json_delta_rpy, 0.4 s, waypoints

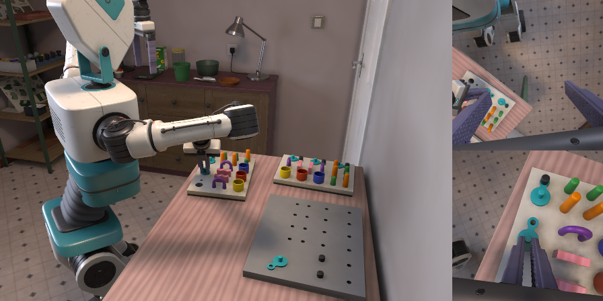R 414 -30 845, 27 37 -89, 80 -60 0, 11. L 309 208 1214, 0 0 -100, 0 100 0, 128. Camera -212 -1112 1555, 50 74 -45, 83 -56 0

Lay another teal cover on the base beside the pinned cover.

{"right": {"position": {"x": -0.8, "y": 0.7, "z": 1.0}, "grip": 0.19}, "left": {"position": {"x": 0.0, "y": 0.1, "z": -0.1}, "rotation": {"roll": 0.0, "pitch": 0.0, "yaw": 0.1}}}
